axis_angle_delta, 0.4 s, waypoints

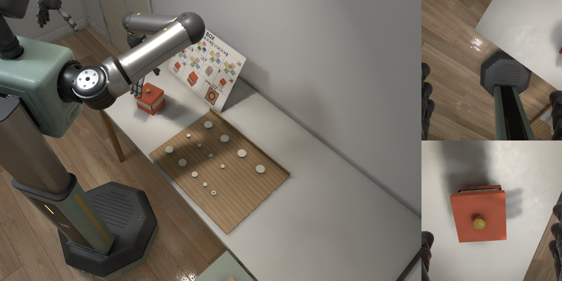R 428 -190 194, 0 -1 -100, -97 25 0, 126, tips 0 -76 144, 23 74 146, 0 74 146, -23 74 146. L 448 184 396, 0 0 -100, 0 -100 0, 126, tips 0 76 145, 23 -74 147, 0 -74 147, -23 -74 147. Base. Camera -494 -779 1252, 55 17 -82, 31 -95 1

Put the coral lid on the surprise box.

right position: -0.2 -0.1 0.3; rotation: -0.13 0.98 0.14 0.3; thumb: 0.0 0.0 0.0; index: 0.0 -0.1 0.0; middle: 0.0 0.0 0.0; ring: 0.0 0.0 0.0
left position: 0.1 -0.1 0.0
base: 0.0 0.0 0.0
